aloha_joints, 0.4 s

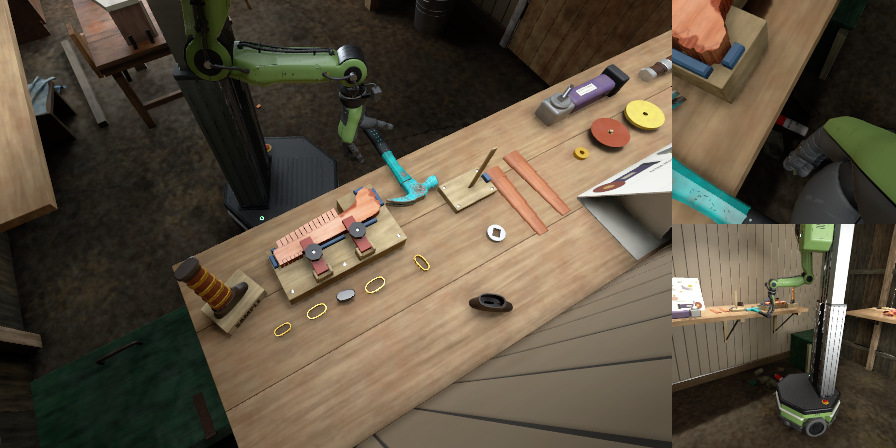R joints -19 13 104 -79 164, 334 -284 861, 65 5 -75, -67 -41 -61, 96, tips 15 -12 123, 21 102 125, 3 106 125, -13 107 122. Torso joints 903. Base. Camera 223 -876 1623, 1 43 -90, 100 -3 -1
[-0.326, 0.229, 1.815, -1.379, 2.861, 1.00, 0.015, -0.012, 0.123, 0.021, 0.102, 0.125, 0.003, 0.106, 0.125, -0.013, 0.107, 0.122, 0.903, 0.000, 0.000, 0.000]

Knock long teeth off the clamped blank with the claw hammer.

[-0.534, 0.228, 1.784, -0.823, 2.867, 1.00, 0.015, -0.012, 0.123, 0.021, 0.106, 0.124, 0.004, 0.106, 0.125, -0.013, 0.107, 0.122, 0.903, 0.000, 0.000, 0.000]
